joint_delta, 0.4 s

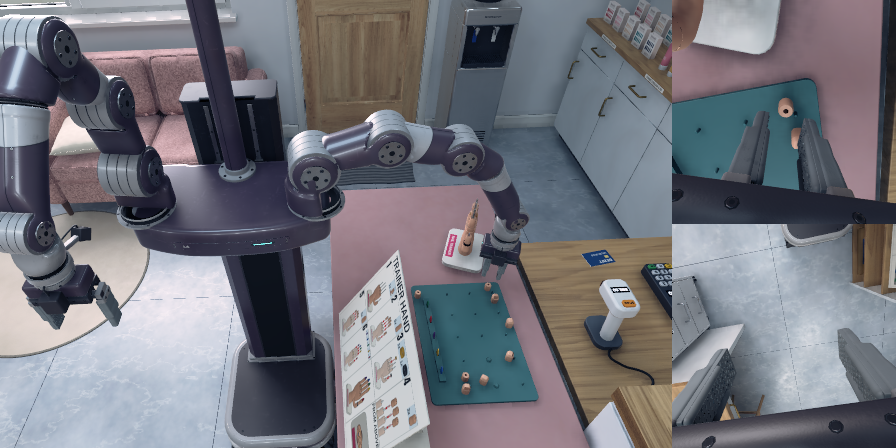R joints 9 1 18 122 0 39 -9, 342 -230 409, 0 0 -100, 0 100 0, 94. L joints 94 75 19 55 0 33 -116, 27 668 84, 0 -2 -100, 38 93 -2, 29. Torso joints 900. Base. Camera 834 220 1105, -71 1 -70, 4 100 -3

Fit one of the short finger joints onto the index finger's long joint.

R500500500500499500501500 L496543493468503490501500
